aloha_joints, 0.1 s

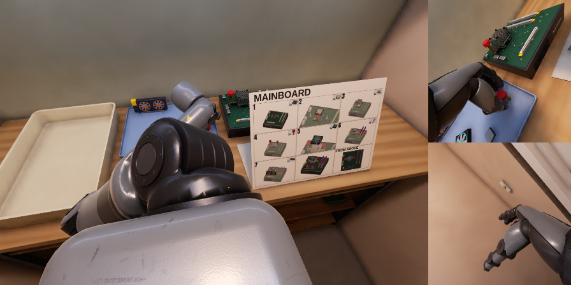R joints -3 30 35 138 -134 53 -93, 513 -296 405, 79 61 -4, 61 -79 8, 96, tips 17 -13 122, 29 106 123, 6 107 125, -18 107 121. L joints -47 10 48 134 29 -70 23, 146 610 56, -1 1 -100, -52 -85 0, 32, tips 17 -23 123, 26 -72 125, 6 -72 124, -13 -40 66. Torso joints 647. Head 79 49. Camera 65 76 579, 13 64 -75, 98 -19 0
[-0.826, 0.175, 0.839, 2.344, 0.501, -1.227, 0.402, 0.33, 0.017, -0.023, 0.123, 0.026, -0.072, 0.125, 0.006, -0.072, 0.124, -0.013, -0.040, 0.066, -0.052, 0.530, 0.614, 2.404, -2.346, 0.927, -1.630, 1.00, 0.017, -0.013, 0.122, 0.029, 0.106, 0.123, 0.006, 0.107, 0.125, -0.018, 0.107, 0.121, 0.647, 1.377, 0.855]

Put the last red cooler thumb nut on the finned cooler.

[-0.825, 0.171, 0.835, 2.338, 0.502, -1.217, 0.396, 0.28, 0.017, -0.026, 0.123, 0.026, -0.068, 0.125, 0.006, -0.069, 0.124, -0.013, -0.040, 0.066, -0.052, 0.530, 0.615, 2.404, -2.345, 0.927, -1.631, 1.00, 0.017, -0.013, 0.122, 0.029, 0.106, 0.124, 0.006, 0.107, 0.125, -0.018, 0.107, 0.121, 0.647, 1.374, 0.856]
